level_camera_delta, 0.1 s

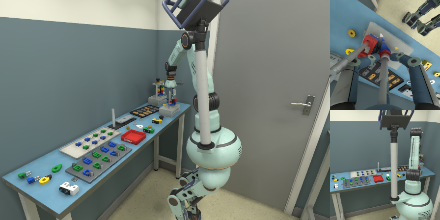R 57 461 1473, 3 100 4, -46 5 -89, 28, tips 0 -22 146, 19 10 146, -20 11 146. Base. Camera 597, 1 36 93, 100 -3 0

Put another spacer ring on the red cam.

R500500500500500500503t500500500i502502500m500500500 B500500500
